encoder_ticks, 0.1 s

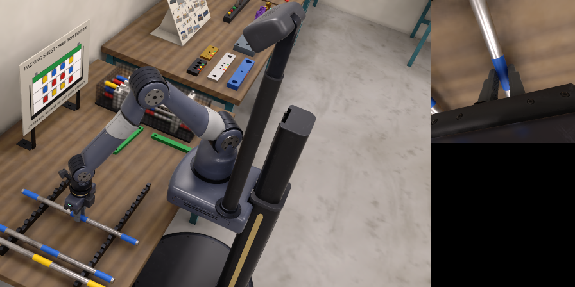R joints -47 58 84 0 38 46, 383 351 838, 0 0 -100, 2 -100 0, 19. Torso joints 573. Base. Camera -186 1260 2137, 16 -75 -64, -91 -36 21
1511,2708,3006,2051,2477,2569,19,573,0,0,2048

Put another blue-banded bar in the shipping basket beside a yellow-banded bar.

1511,2700,3008,2051,2482,2569,0,573,0,0,2048
